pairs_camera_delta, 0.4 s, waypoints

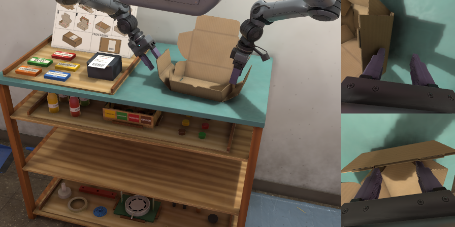R 265 -151 1642, -19 78 59, -37 50 -78, 69. L -63 -216 1753, 58 78 23, -73 36 58, 52. Base. Camera 860, 2 -83 -55

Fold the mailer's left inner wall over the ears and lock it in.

R: position x=-15 y=+6 z=+8 rotation rx=+0.1 ry=+0.1 rz=+0.0 grip=-21 | L: position x=-1 y=+0 z=+0 | base forward=+0 left=+0 turn_left=+0.0
